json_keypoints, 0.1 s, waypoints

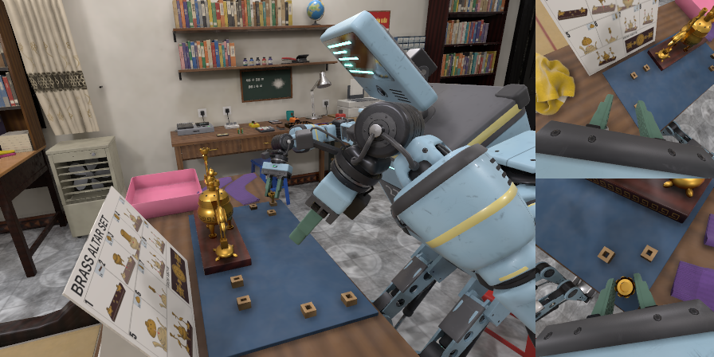R 373 -440 57, 37 37 -86, 71 -71 0, 32. L 515 212 275, 40 -41 -82, -71 -70 0, 40. Base. Camera 695 637 533, -26 -90 -34, -95 29 -5
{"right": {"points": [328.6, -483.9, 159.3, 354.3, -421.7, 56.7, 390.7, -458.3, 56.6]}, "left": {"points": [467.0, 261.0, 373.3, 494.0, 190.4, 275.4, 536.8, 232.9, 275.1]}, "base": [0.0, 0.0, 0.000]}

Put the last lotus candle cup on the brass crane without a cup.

{"right": {"points": [345.5, -462.0, 216.0, 382.7, -411.2, 113.4, 396.8, -425.3, 113.4]}, "left": {"points": [467.8, 262.1, 373.2, 493.9, 191.1, 275.4, 536.8, 233.5, 274.6]}, "base": [-0.2, 0.0, 0.000]}
